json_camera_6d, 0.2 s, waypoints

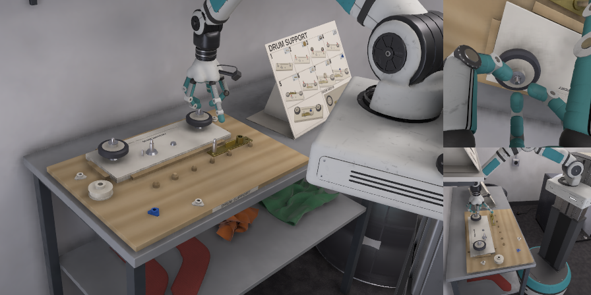R -52 -123 1504, -6 87 50, -98 4 -18, 28, tips 0 -23 132, 106 -34 135, 13 18 132, -13 18 132, -104 -34 137. Base. Camera 748, 7 -86 -50
{"arm": {"position": [-0.052, -0.123, 1.504], "rotation": [0.173, 0.497, -0.850, -0.983, 0.039, -0.178], "gripper": 0.028, "thumb": [0.000, -0.023, 0.132], "index": [0.106, -0.034, 0.135], "middle": [0.013, 0.018, 0.132], "ring": [-0.013, 0.018, 0.132], "little": [-0.104, -0.034, 0.137]}, "base": [0.000, 0.000, 0.000]}

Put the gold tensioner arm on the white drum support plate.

{"arm": {"position": [-0.043, -0.130, 1.494], "rotation": [0.173, 0.496, -0.851, -0.983, 0.041, -0.177], "gripper": 0.030, "thumb": [0.000, -0.023, 0.132], "index": [0.110, -0.036, 0.131], "middle": [0.013, 0.018, 0.132], "ring": [-0.014, 0.018, 0.132], "little": [-0.108, -0.035, 0.134]}, "base": [0.000, 0.000, 0.000]}
